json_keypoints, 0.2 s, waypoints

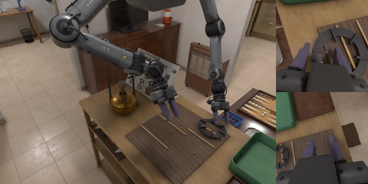R 412 -301 312, 64 -6 -76, -10 -100 -1, 34. L 461 112 41, 56 -42 -71, -49 -86 12, 58. Base. Camera 769 -763 854, -63 50 -59, 63 77 -2
{"right": {"points": [334.9, -294.1, 403.5, 414.8, -274.0, 312.1, 409.4, -328.2, 311.7]}, "left": {"points": [393.6, 162.5, 126.6, 441.4, 78.2, 45.7, 480.1, 145.8, 36.2]}, "base": [0.0, 0.0, 0.000]}

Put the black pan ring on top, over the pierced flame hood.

{"right": {"points": [334.9, -294.2, 403.6, 414.8, -274.1, 312.2, 409.4, -328.3, 311.7]}, "left": {"points": [400.7, 157.2, 115.9, 448.6, 73.3, 34.6, 487.2, 140.9, 25.4]}, "base": [0.0, 0.1, 0.000]}
